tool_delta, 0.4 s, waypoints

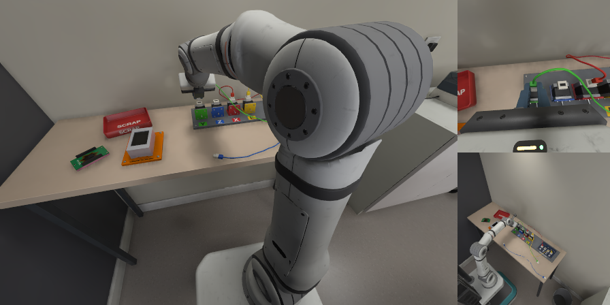R -117 295 605, -16 76 63, 97 1 23, 13. Base. Head -10 45. Camera 400, 0 71 71, 100 0 0

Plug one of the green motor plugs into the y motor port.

R496501506500500500487 B500500500
